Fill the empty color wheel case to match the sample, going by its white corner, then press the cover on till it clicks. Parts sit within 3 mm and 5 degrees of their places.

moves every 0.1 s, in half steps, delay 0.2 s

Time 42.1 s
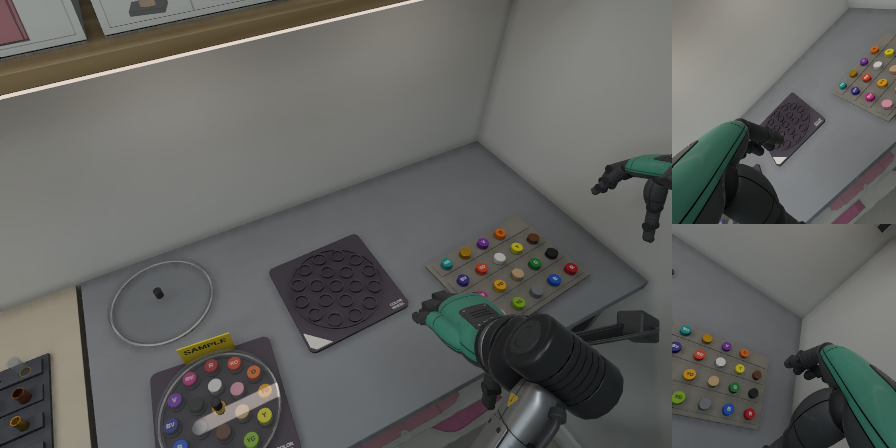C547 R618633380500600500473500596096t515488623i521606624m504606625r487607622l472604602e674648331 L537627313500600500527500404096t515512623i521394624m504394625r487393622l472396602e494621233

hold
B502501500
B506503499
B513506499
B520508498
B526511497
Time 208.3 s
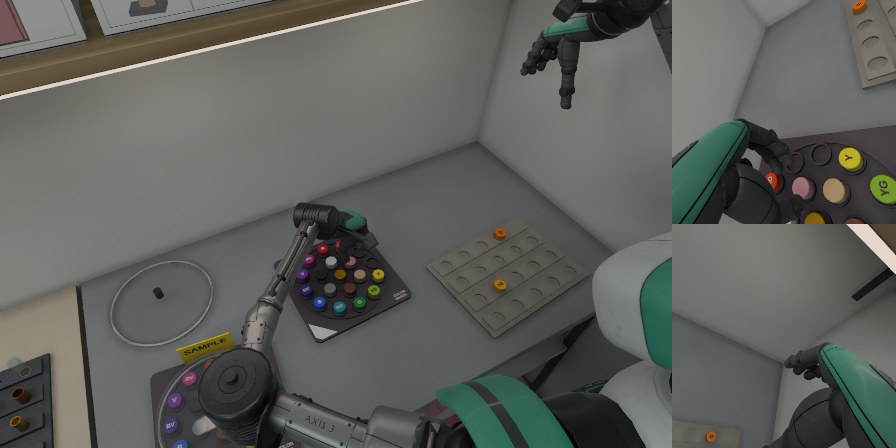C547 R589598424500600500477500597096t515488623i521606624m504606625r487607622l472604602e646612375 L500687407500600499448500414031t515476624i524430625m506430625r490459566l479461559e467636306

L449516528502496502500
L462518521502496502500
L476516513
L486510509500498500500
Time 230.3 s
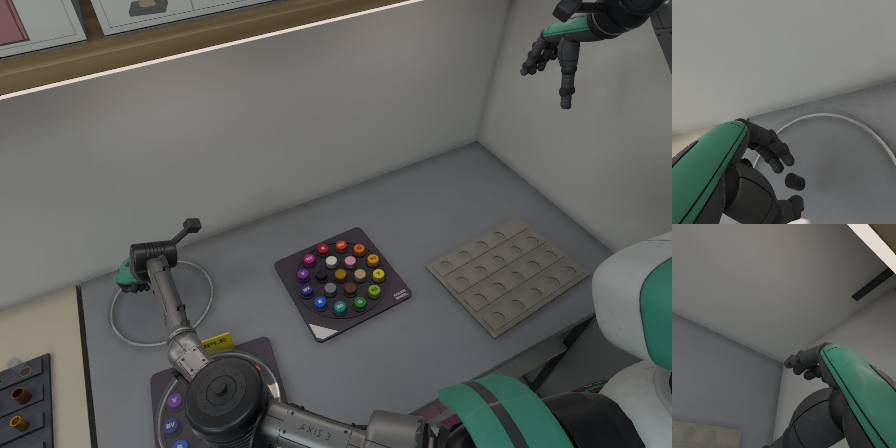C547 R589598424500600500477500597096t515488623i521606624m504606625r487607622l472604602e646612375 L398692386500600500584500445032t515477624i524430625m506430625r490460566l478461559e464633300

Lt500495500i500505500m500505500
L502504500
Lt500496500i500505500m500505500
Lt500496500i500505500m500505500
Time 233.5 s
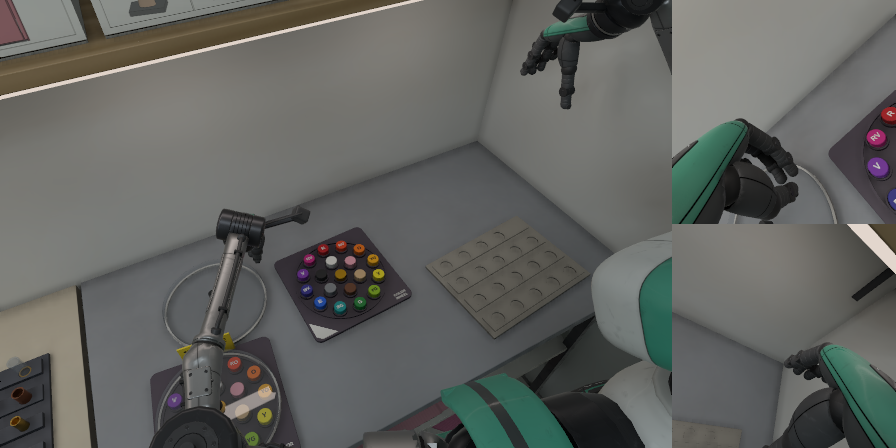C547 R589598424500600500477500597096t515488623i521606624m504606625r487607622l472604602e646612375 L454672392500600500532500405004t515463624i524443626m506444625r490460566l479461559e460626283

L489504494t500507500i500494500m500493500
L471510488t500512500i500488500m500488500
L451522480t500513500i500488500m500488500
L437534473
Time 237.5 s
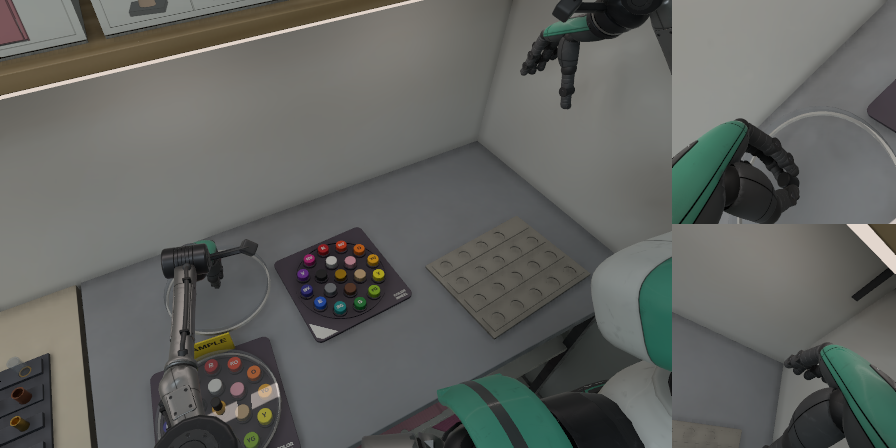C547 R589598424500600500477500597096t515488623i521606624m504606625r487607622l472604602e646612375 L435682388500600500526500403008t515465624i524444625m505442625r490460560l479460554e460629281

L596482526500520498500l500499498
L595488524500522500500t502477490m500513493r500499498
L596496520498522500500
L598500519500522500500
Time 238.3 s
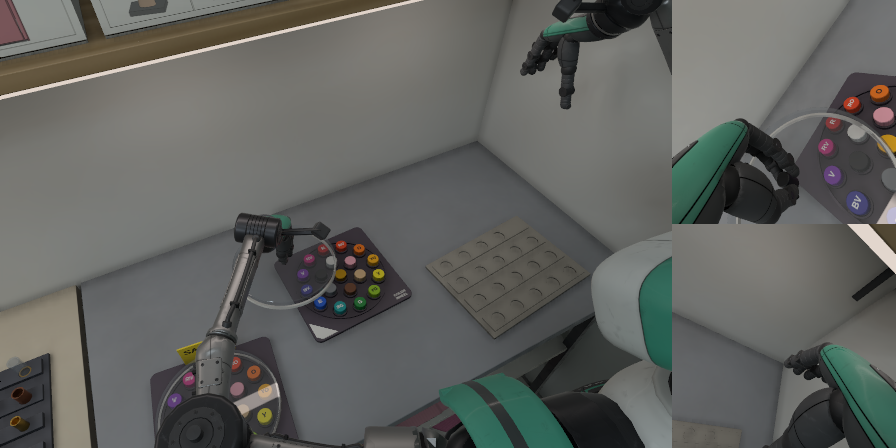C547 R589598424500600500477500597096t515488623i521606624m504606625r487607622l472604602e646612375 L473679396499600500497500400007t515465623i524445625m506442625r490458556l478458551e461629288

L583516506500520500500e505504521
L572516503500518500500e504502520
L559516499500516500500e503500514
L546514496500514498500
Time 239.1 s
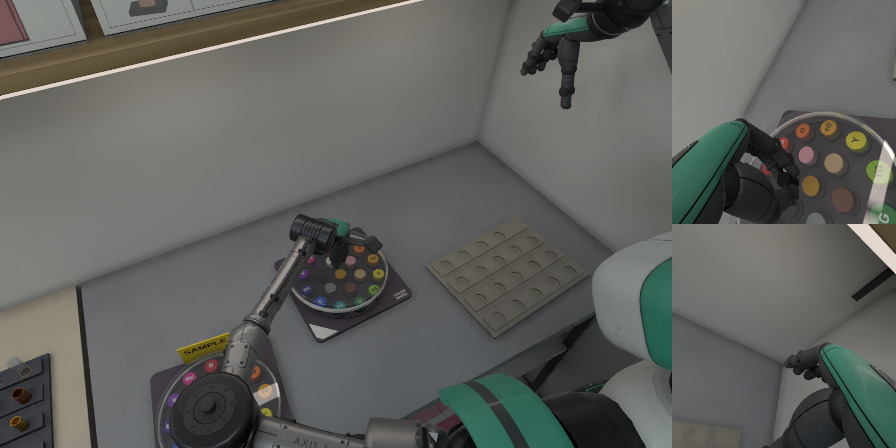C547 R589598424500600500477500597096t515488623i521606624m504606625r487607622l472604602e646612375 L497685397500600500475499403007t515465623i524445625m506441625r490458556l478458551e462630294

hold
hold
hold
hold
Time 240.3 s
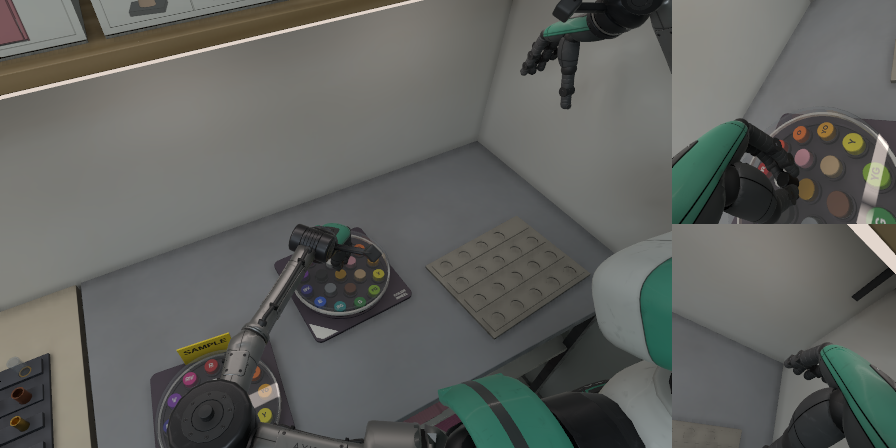C547 R589598424500600500477500597096t515488623i521606624m504606625r487607622l472604602e646612375 L497688397503600504475505403007t515465623i524445625m506441625r490458556l478458551e461632292

L500512500
L502508498
L502504500
L500504500
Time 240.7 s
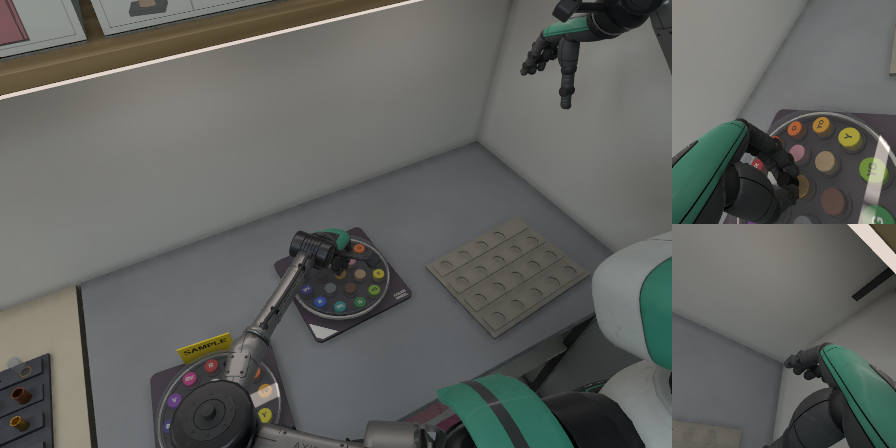C547 R589598424500600500477500597096t515488623i521606624m504606625r487607622l472604602e646612375 L497691397503600504475505403007t515465623i524445625m506441625r490458556l478458551e462633292

L500508500
L500512498
L500516498
L498522498
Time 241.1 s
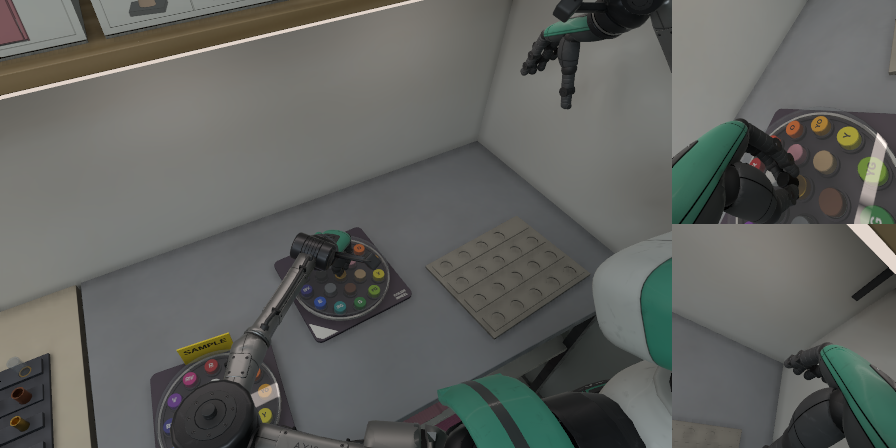C547 R589598423500600500477500597096t515488623i521606624m504606625r487607622l472604602e646612375 L498692397503600505475506403007t515465623i524446625m506442625r490458556l478458551e462633292

L498528498t503477490i496512495m499513493r499499499
L498532498
L498536498t503475490i497512495m500512495
L496538499
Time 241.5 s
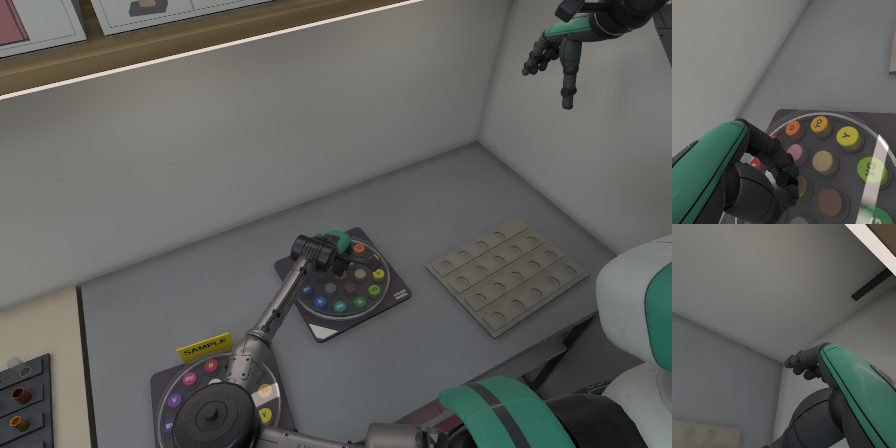C547 R589598423500600500477500597096t515488623i521606624m504606625r487607622l472604602e646612375 L498693397503600506475507403007t514465623i523446625m505442624r490457556l478458551e462633292

hold
hold
L498536498
hold
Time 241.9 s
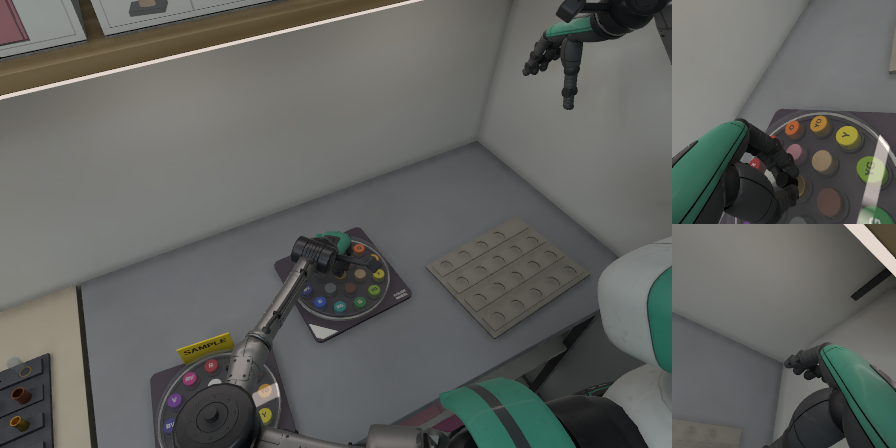C547 R589598423500600500477500597096t515488623i521606624m504606625r487607622l472604602e646612375 L498693397503600507475507403007t515465623i524446625m506442624r489457556l478458551e462633292

hold
L498522498
L498510498
L498500498
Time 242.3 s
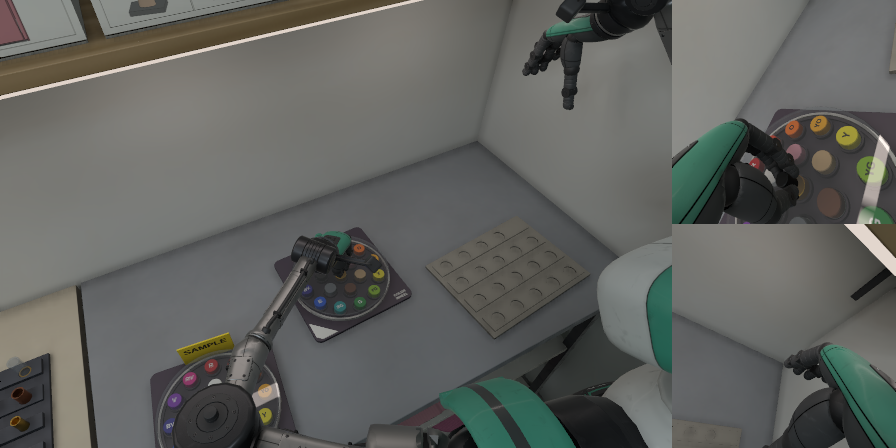C547 R589598423500600500477500597096t515488623i521606624m504606625r487607622l472604602e646612375 L498693397503600506475507403006t515465623i524446625m506442624r489457556l478458551e462633292

L498494498
L498494498
hold
hold
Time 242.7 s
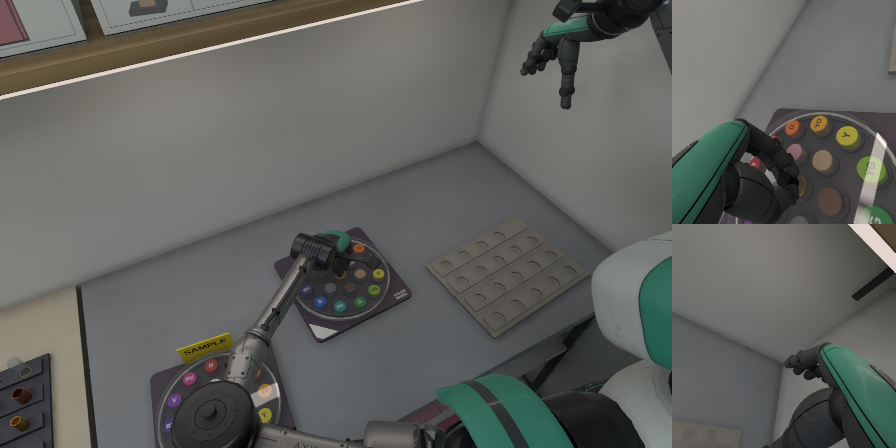C547 R589598424500600500477500597096t515488623i521606624m504606625r487607622l472604602e646612375 L498692397503600504475505403007t515465623i524445625m506441625r489457556l478458551e462633292

Lt503477491m499512494
hold
L500498500t501489496i498506497m500506497
L500500500t500500499i500500501m501500500
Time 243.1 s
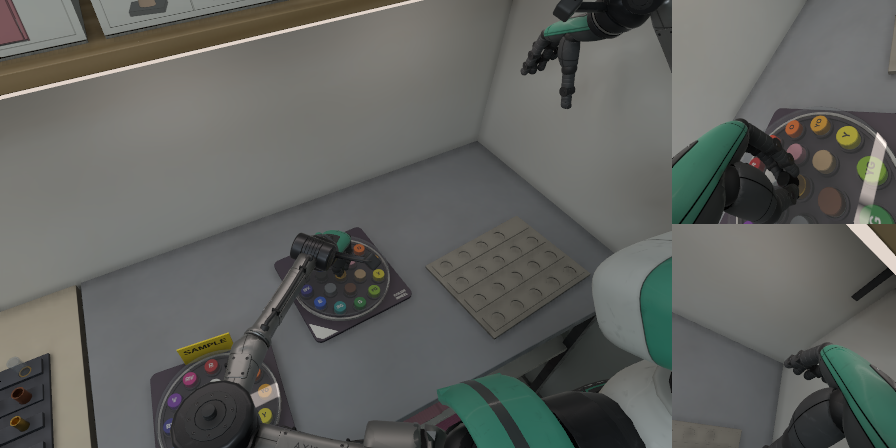C547 R589598424500600500477500597096t515488623i521606624m504606625r487607622l472604602e646612375 L498692397503600505475505403007t515465623i524445625m506441625r489457556l478458551e462633292

Lt500501500i500499500m500499500
Lt500501500i500499500m500498500
Lt500501500i500498499m500498500
Lt500502500i500497500m500497500
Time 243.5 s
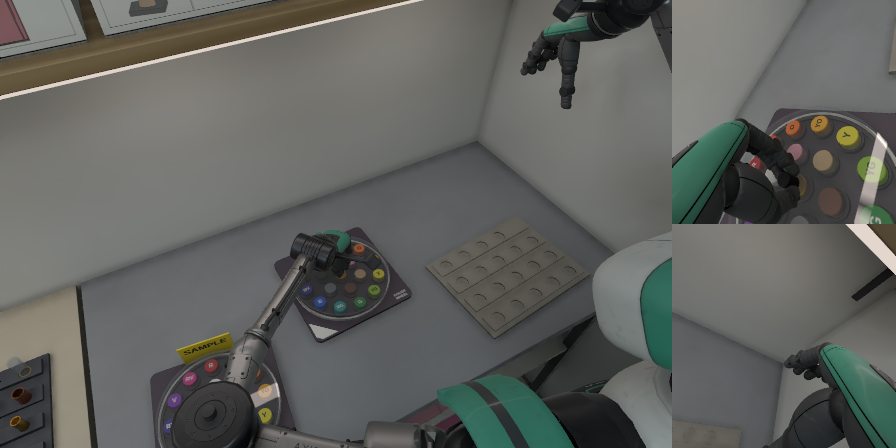C547 R589598424500600500477500597096t515488623i521606624m504606625r487607622l472604602e646612375 L498692397503600505475505403011t515467624i525443626m506439625r489457556l478458551e462633292

Lt500509500i501488499m500491500r500501504l500501503
L498496500t500510501i501484499m500491500
L500486500t500507501i499489500m500494500r500502507l501502506
L500472500i498496501l500501503
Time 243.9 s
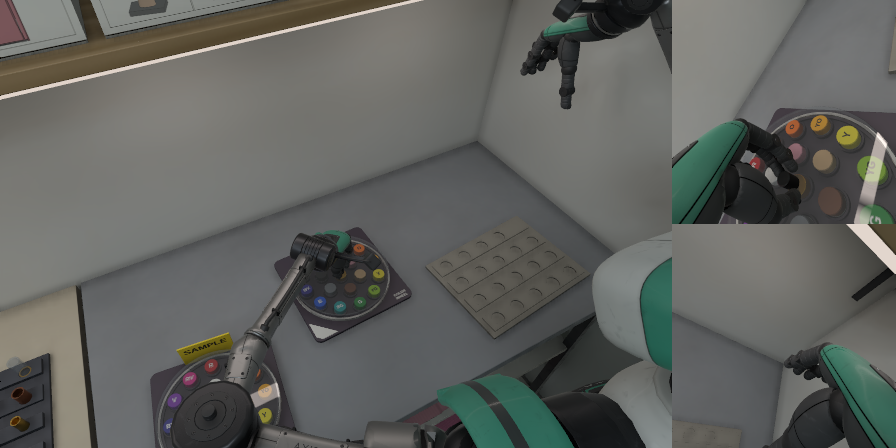C547 R589598424500600500477500597096t515488623i521606624m504606625r487607622l472604602e646612375 L497692397503600505475505403027t515474624i526433625m506431625r490458559l478459553e462633292

L499456496i498501501r500499503l500500503
L496442493498500500500r500500502l500500502
L490430484497500503500r500500502
L484422475
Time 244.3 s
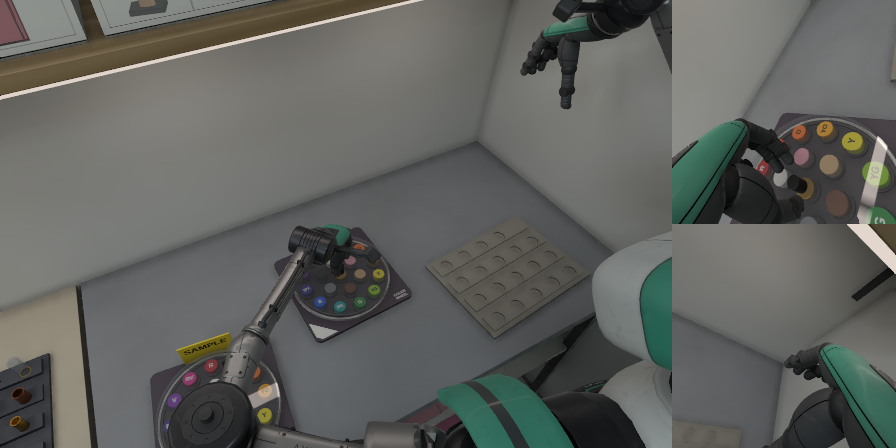C547 R589598424500600500477500597096t515488623i521606624m504606625r487607622l472604602e646612375 L497684396503600504475505403033t515477625i524429626m506430625r490458563l478460557e461631291

L479422468497500503500r500500502l501500501
L476432464496500501500r500501501
L478444466494500501500
L481458469l500501501
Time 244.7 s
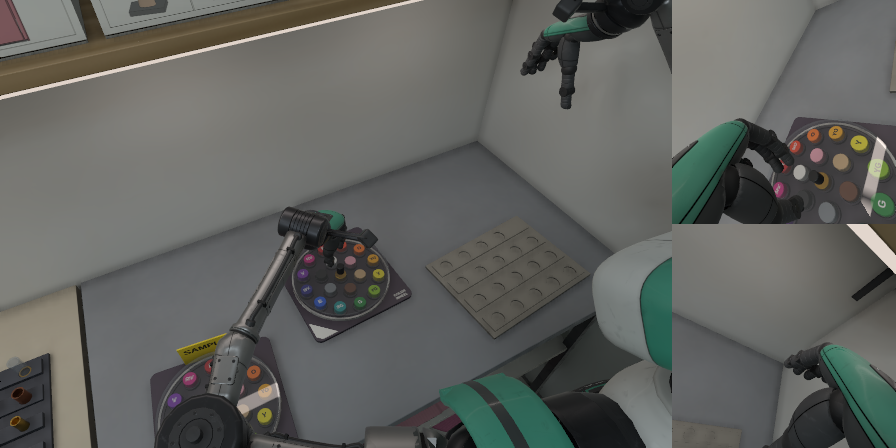C547 R589598424500600500477500597096t515488623i521606624m504606625r487607622l472604602e646612375 L493669390501600502475502403033t515477625i523429626m506430625r490459566l478460559e460627285

L487470476
L488484484498500500500
L494492491
Ll501500500
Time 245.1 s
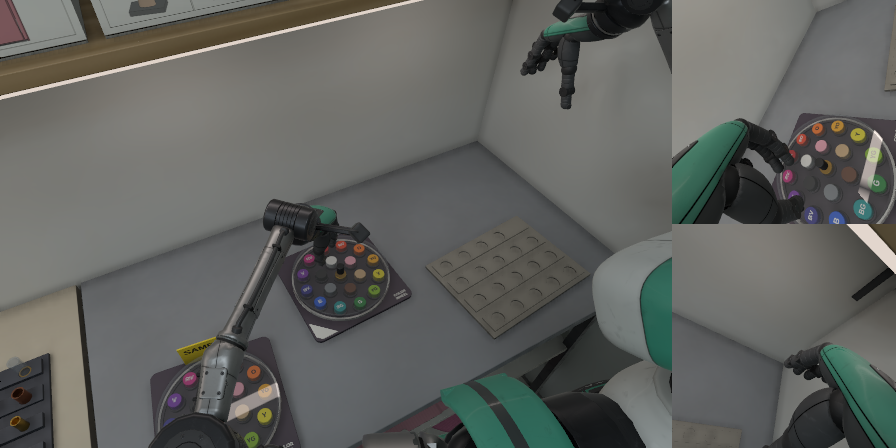C547 R589598424500600500477500597096t515488623i521606624m504606625r487607622l472604602e646612375 L490663385501600500475501403033t515477625i523429626m506430625r490460566l478461559e460625281

L500498498
hold
hold
hold
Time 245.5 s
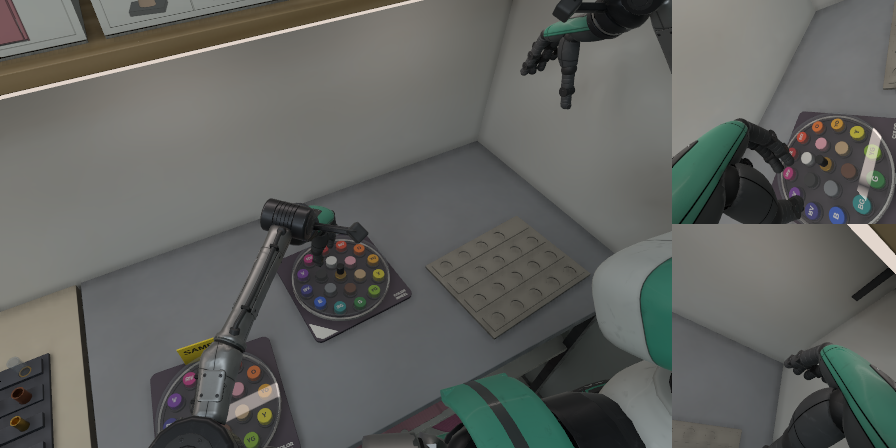C547 R589598424500600500477500597096t515488623i521606624m504606625r487607622l472604602e646612375 L489663385501600500475500403033t515477625i523429626m506430625r490460566l479461559e460625281

hold
hold
hold
hold
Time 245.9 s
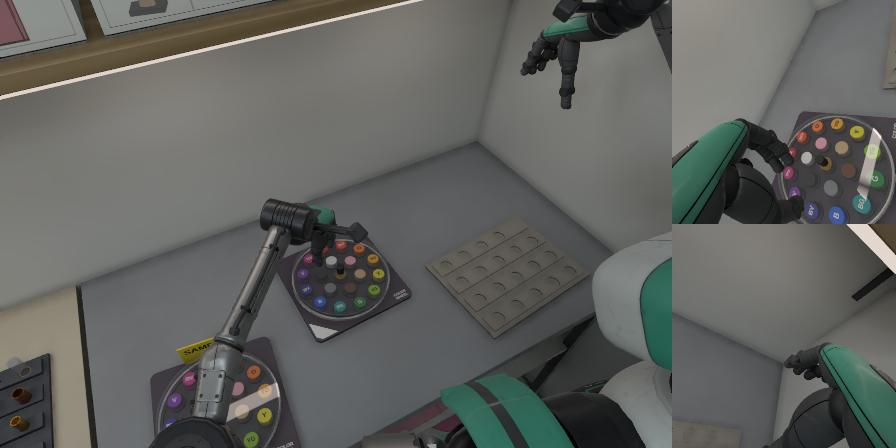C547 R589598424500600500477500597096t515488623i521606624m504606625r487607622l472604602e646612375 L489663385501600500475500403033t515477625i523429626m506430625r490460566l479461559e460625281

hold
hold
hold
hold
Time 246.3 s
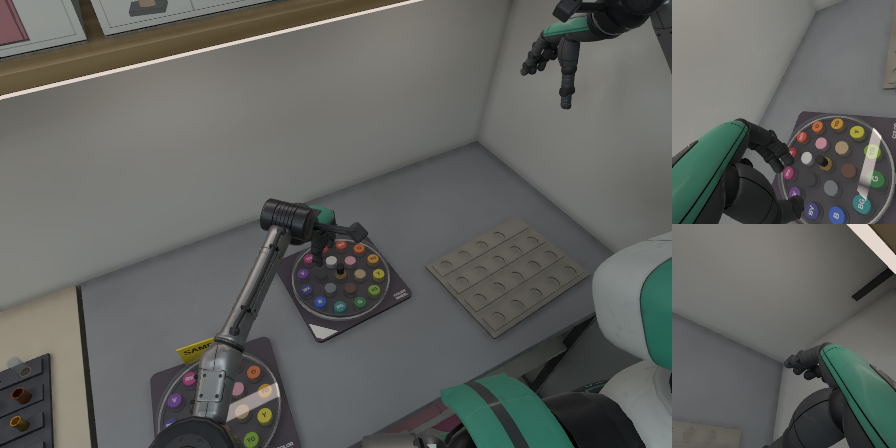C547 R589598424500600500477500597096t515488623i521606624m504606625r487607622l472604602e646612375 L489663385501600500475500403033t515477625i523429626m506430625r490460566l479461559e460625281

hold
hold
hold
hold
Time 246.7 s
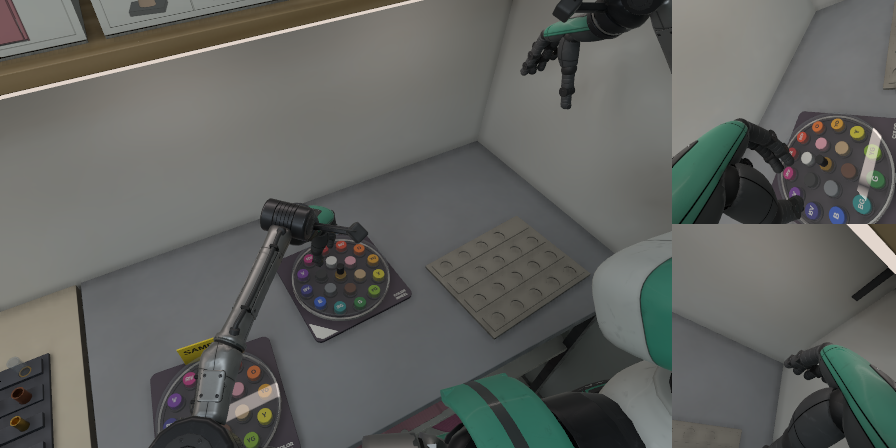C547 R589598424500600500477500597096t515488623i521606624m504606625r487607622l472604602e646612375 L489663385501600500475500403033t515477625i523429626m506430625r490460566l479461559e460625281

done
